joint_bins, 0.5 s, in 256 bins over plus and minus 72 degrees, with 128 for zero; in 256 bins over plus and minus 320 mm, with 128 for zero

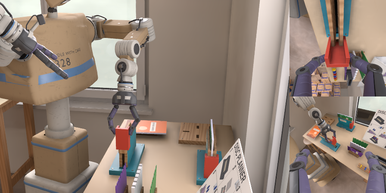R joints 44 123 -20 130 -31 50 -158, 286 -319 1265, 38 64 -66, 76 -63 -17, 126, tips 0 -74 146, 0 74 147. L joints 95 -7 -104 84 -57 0 19, 366 -80 973, 10 -33 -94, 96 29 0, 42, tips 0 29 146, 0 -30 146. Torso joints 575. Base. Camera 954 -1121 1500, -41 86 -31, 90 43 0

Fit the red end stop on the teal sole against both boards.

128 128 128 128 128 128 128 255 128 128 128 128 128 128 115 127 120 121 137 121 120 55 128 128 128 128 128 128 128 128 128 128
